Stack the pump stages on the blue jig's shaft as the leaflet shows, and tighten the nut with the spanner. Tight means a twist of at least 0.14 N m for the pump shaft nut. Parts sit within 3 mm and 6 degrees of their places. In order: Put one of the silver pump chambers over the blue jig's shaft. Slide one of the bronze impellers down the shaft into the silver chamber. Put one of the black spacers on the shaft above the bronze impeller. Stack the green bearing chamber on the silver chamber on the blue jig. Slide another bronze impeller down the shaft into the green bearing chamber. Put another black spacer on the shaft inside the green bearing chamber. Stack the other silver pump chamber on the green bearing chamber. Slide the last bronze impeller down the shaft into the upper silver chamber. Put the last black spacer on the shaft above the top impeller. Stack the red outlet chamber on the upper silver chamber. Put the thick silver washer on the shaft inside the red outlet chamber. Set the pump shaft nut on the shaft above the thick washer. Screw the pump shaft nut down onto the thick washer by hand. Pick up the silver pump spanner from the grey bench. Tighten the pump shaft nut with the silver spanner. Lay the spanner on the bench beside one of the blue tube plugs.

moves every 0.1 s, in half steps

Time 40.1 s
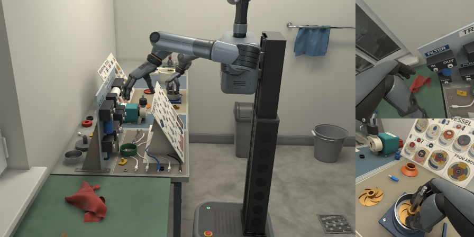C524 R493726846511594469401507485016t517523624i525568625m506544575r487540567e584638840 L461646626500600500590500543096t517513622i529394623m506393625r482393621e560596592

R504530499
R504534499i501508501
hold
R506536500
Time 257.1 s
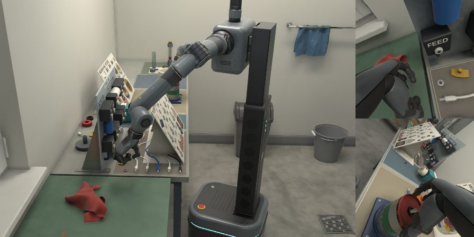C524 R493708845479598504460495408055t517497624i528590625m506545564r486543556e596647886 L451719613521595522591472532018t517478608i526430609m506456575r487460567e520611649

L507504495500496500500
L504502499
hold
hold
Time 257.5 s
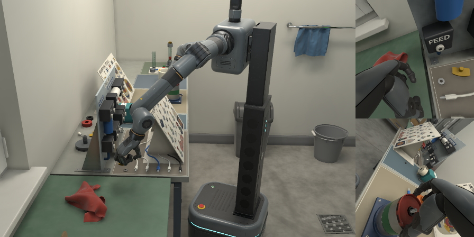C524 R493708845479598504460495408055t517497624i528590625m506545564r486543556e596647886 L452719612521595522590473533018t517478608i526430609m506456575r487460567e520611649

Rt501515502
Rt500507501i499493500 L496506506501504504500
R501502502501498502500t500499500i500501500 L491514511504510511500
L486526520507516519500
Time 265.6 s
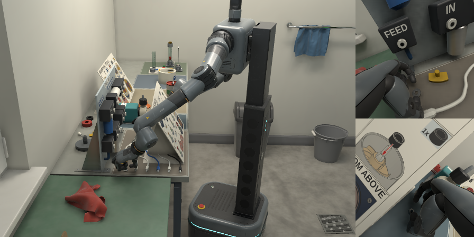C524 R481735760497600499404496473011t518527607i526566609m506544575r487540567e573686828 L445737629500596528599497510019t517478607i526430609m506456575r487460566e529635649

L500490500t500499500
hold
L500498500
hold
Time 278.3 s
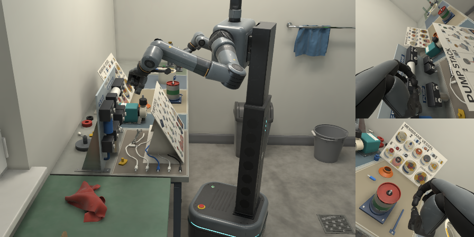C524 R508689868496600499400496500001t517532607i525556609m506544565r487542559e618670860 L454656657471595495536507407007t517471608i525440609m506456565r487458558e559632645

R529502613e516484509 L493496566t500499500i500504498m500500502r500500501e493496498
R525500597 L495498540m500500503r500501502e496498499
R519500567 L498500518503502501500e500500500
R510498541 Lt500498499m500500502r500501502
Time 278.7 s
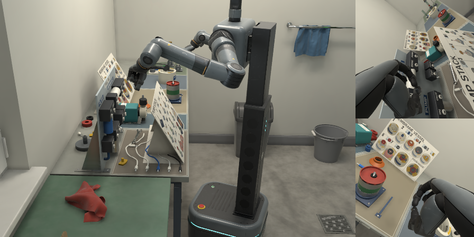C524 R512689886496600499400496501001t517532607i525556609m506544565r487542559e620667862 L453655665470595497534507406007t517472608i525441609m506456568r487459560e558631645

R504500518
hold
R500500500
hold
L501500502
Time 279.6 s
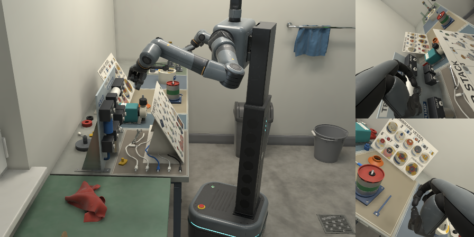C524 R512689887497600500400497501001t517532607i525556609m506544565r487542559e620666863 L453657673471596498531507405007t517472608i525441609m506456568r487459561e557631645

L497522601499512496500e482490496
L497524613501514496500e466480495
R500500500498500501500 L496526618501516496500e456480496
L497526620501518496500e446476497
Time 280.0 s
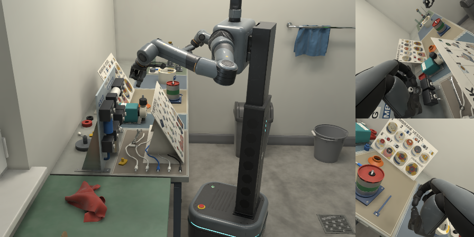C524 R513689888496600499400496501001t517532607i525556609m506544565r487542559e620667863 L452663698474597500521506402007t517472608i525441609m506456568r487459561e550628644

L497524620501520496500t501497498e436464499
L496526618501520496500r500500499
L497526620501522496500t501496498m500500499r500499499
L498524615499522496500i500504498m500500498r500499498e405428525
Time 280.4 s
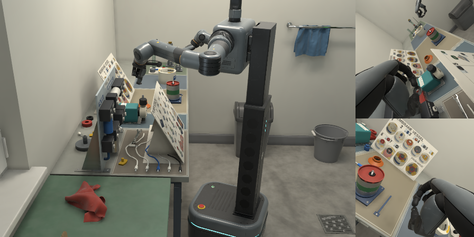C524 R513689887496600499400496501001t517532607i525556609m506544565r487542559e620667862 L452669724479598503506505400007t517471608i525441609m506456568r487459560e533618645

Rt500504498i500497499r500501499 L497516584499516496500t500496498
L498510549501510497500m500500498r500500498
L499506534502508499500
L500506530502506499500
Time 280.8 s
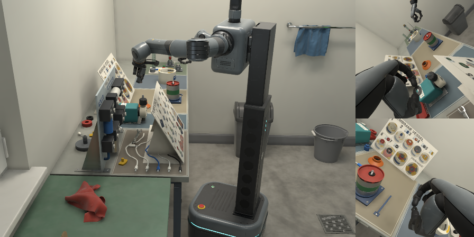C524 R512689888496600499400496501001t517533607i525557609m506544565r487542558e620667863 L451671735481598504498504400007t517471608i525441609m506456566r487458558e521605650

L498506530500506500500t501497498e467470520
Ri500496498 L497506533499506498500t501498499i500503499m500500501r500500501e470510510
L497508541499508498500r500500502e468560505
Re498500501 L497516565499514496500m500500502e452618514
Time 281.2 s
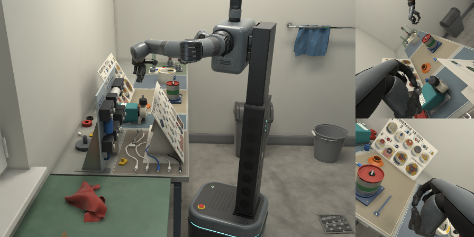C524 R512689888496600499400496501001t517533607i525556609m506544565r486542558e620667863 L451673744483598505492503400007t517471608i525441609m506456567r487458559e514607653

L497520590499518496500r500500502e432632541
L506522608498522494500e424606562
L516524615498524494500
L527522609497522497500i500503498m500500501
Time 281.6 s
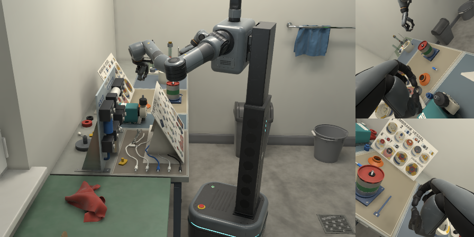C524 R512689888496600499400497501001t517533607i525556609m506544565r486542558e620666862 L453679768488599505475502403007t517471608i525441610m506456568r487458561e498631665

L536518591497518497500t500497498
L530512562499514498500t500495498i500505498m500500499r500500499
L519508536500510500500t500496498
L508504518i500504498
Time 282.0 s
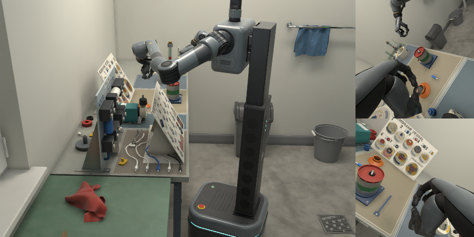C524 R513689888496600499400496501001t517533607i525556609m506544565r486542558e620666862 L459681780490599505466501406006t517471608i525441610m506456567r487458560e491638676

Lt501497499
Lm500500501r500500501
hold
L502500499
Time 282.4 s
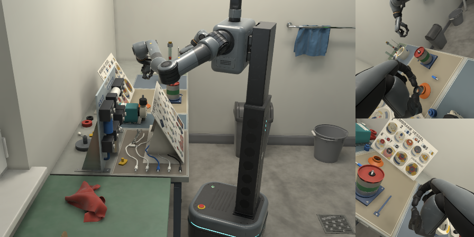C524 R513689888496600499400496501001t517533607i525556609m506544565r486542558e620666862 L459681781490599505466501406007t517471608i525441609m506456568r487458561e490639677

L507502508501502497500
L514504521499506498500
L525510547499512498500
L536518572497516497500
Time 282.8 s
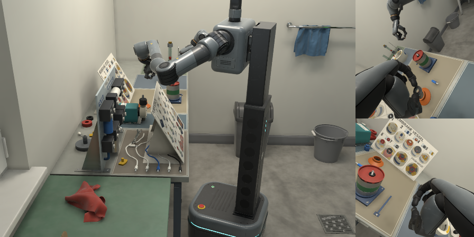C524 R512689887496600499400496501001t517533607i525556609m506544565r486542558e620666862 L463683788492600505460502408007t517471608i525441609m506456568r487458561e488641681

L543522593497518497500
L546522603497520497500
L547522600497520497500
L546522596497518497500t500496498
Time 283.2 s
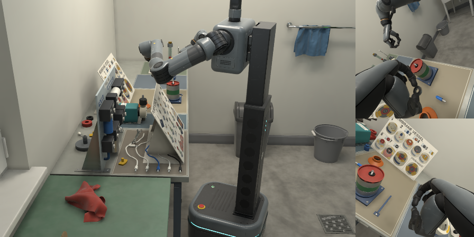C524 R512689888496600499400496501001t517533607i525556609m506544565r486542558e620666862 L473688810495600503447500415007t517471608i525441609m506456568r487458561e482647701

L544522591497516497500
L542520589497516499500i500505498m500500499r500500499
L541520587497514499500t501495498
Rt501503499i500495497 L541520587497512499500m500500498r500500498
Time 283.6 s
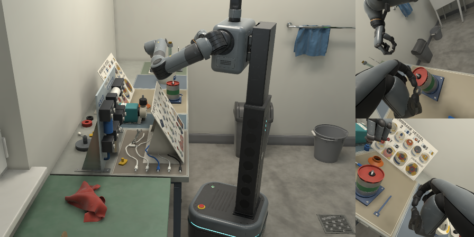C524 R512689888496600499400496501001t517533607i525556609m506544565r486542558e620666862 L482693829498600500438499422006t517471608i525441610m506456567r487458560e481648722

L540518584498512501500
L538518578500510500500
L535520570499508498500
L530522562500506500500
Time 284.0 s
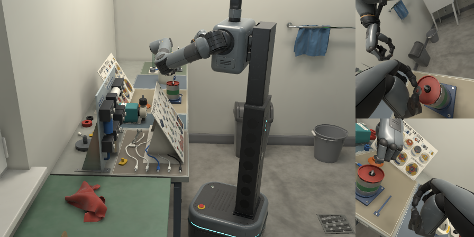C524 R513689888496600499400496501001t517532607i525556609m506544565r486542558e620666862 L489697844499600499432498427006t517471608i525441610m506456566r487458559e484648742

L521524543500504500500
L511524526e511498526
L504516511t501496498m500500499r500499499
L501506502t501497498i500504498m500499500r500499500
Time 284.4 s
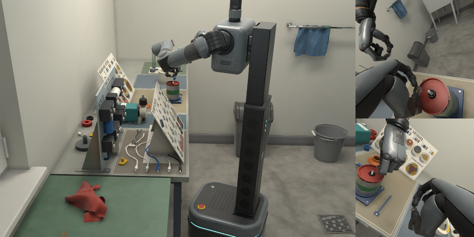C524 R513689888496600499400496501001t517532607i525556609m506544565r487542558e620667863 L492702851498600498431498428006t517471608i525441610m506456566r487458559e487647749

Lm500500501r500500501
Lm500500502r500501502
Lt500497499m500501502r500501502
L504504492502500499500
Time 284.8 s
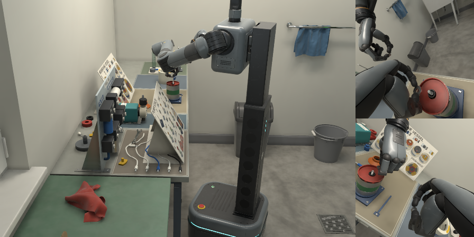C524 R513689888496600499400496501001t517532607i525556609m506544565r486542558e620667863 L492702851498600499431498428006t517471608i525441610m506456568r487459560e487647749

L507510485503500497500
L510516480503500497500
L508516480503500497500
L506516487503500497500
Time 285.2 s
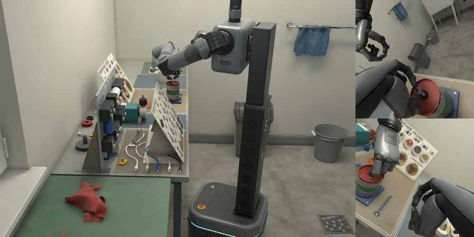C524 R512689887496600499400496501001t517532607i525556609m506544565r486542558e620667863 L494705847501600502431502428006t517471608i525441610m506456568r487459561e487651744

L502514495501500497500
L500512500
L500512500
L500512500
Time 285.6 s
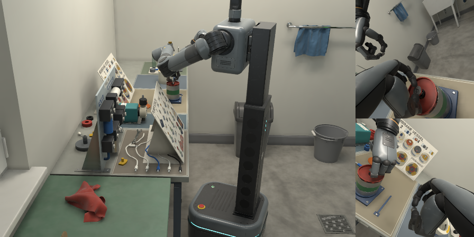C524 R512689888496600499400496501001t517532607i525556609m506544565r486542558e620667863 L495708847502600502431503428006t517471608i525441610m506456568r487459561e488652744

L500514500
L500514500
L500514500
hold
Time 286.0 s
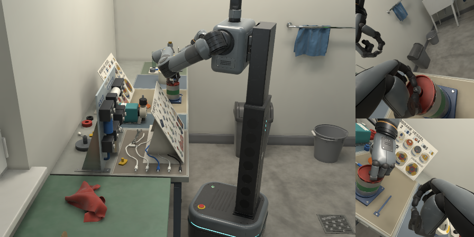C524 R513689888496600499400496501001t517532607i525556609m506544565r486542558e620667863 L495711847502600502431503428006t517471608i525441610m506456568r487459561e489653744

hold
Li500503499m500500501
Lt500499499i500501499
Lt500501500i500499500m500500499
L500498500m500500499
L500488500t500503500i500498500
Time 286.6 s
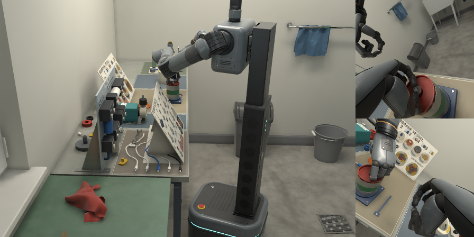C524 R513689888496600499400496501001t517532607i525556609m506544565r486542558e620667863 L495711847502600502431502428007t516472608i525440609m506456568r487459561e489653744

L499476498t500504500i500495500m500500501r500500501
L498462494t501502500i501494500m500500504r500501503
L495450491t501499500m500500506r500501504
L488440483500496500500r500501504
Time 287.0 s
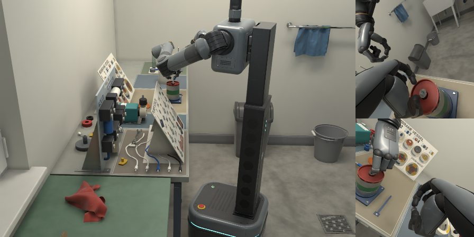C524 R513689888496600499400496501001t517532607i525556609m506544565r486542558e620667863 L494701846502600502431503427012t517474608i526434610m506457572r487460564e487651742

R499500498 L482432472502490499500m500500503r500500503
R495502491500498500500 L472420461501482497500m500500502r500500502
R488504477501496502500 L466412450501478497500e471474440
R477508457499488503500 L459414442501472497500
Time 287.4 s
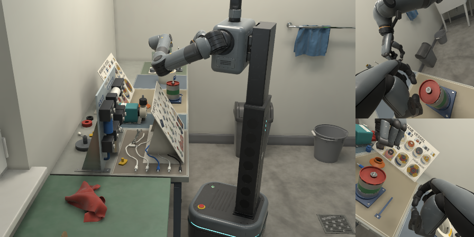C524 R511690884496600499400496498001t517532607i525556609m506544565r486542558e620667862 L487683837502600504442504418011t517473608i526434610m506457575r487460566e481647731

R468514439496480506500 L454424435503468497500
R459518423493470509500 L447440425503464497500
R450522411489462510500 L441454417503460497500
R446524406489460510500 L439472411503458497500
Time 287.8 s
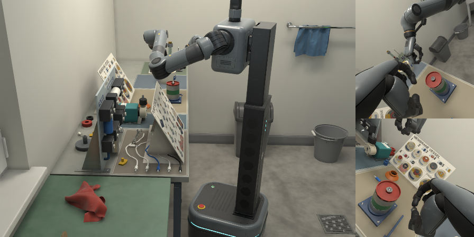C524 R501694867491599491404489475001t517532607i525556609m506544565r486542558e615669863 L475671820502600507469507405011t517473608i526434610m506457575r487460566e479644712

R449524408489462510500 L438486407504456499500
R455524420490470508500 L436496408504452499500
R465526436493480505500 L438500407504450499500
R480526460496490501500 L438500407504448501500
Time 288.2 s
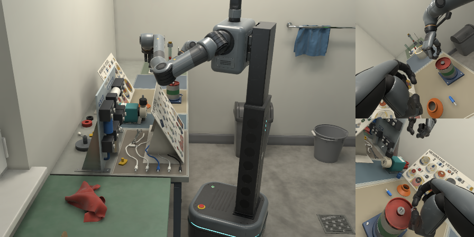C524 R492700850490598483411483457001t517532607i525556609m506544565r486542558e606672863 L461670799500599511505511401011t517473608i526434610m506457575r487460566e485644690

R492522482 L439500409504448501500
R497512492 L446500417504450501500
R499504498 L452500430503454501500
L466500450501468502500
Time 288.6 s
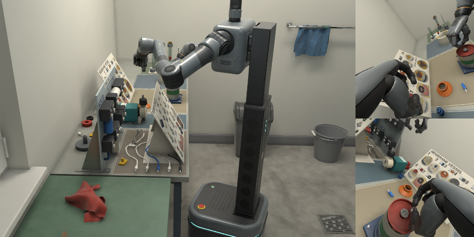C524 R491702848490598483411483457001t517532607i525556609m506544565r486542558e605673862 L450670782495599512540514409011t517473608i526434610m506457575r487460566e495643674

L479500471501480502500
L490500489
L497502497500498500500
L500500500
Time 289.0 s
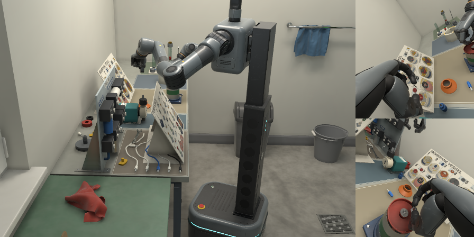C524 R491702849490598483411483457001t517532607i525556609m506544565r486542558e605673862 L448670780493599513545514412011t517473608i526434610m506457575r487460566e497643671

hold
hold
R501500497502500493500
R502502493504500486500
R502504489506498481500e474498509
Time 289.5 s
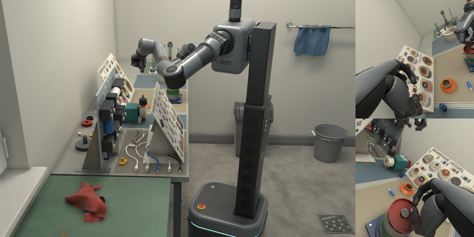C524 R492702848493598483411486457001t517532607i525556609m506544565r486542558e603673863 L448670780493599513545514412011t517473608i526434610m506457575r487460566e497643671

R504504486507498477500
R504506488506500481500
R502510493502500489500
hold
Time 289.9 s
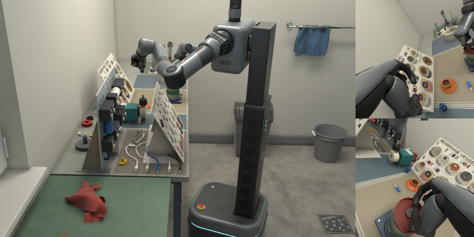C524 R493704846508599488410502456001t517532607i525556609m506544565r486542558e598673865 L448670780493599513545514412011t517473608i526434610m506457575r487460566e497642671

hold
hold
R502502499
R502504499
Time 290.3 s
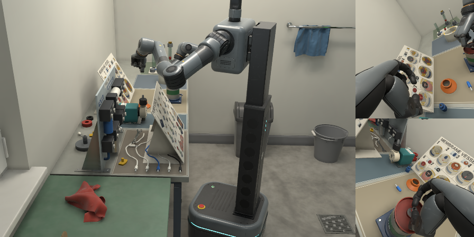C524 R493704846508599488410502456001t517532607i525556609m506544565r486542558e598673865 L448670780493599513545514412011t517473608i526434610m506457575r487460566e497642671

R500506500
R501508502502500499500
R501508502
R502508499
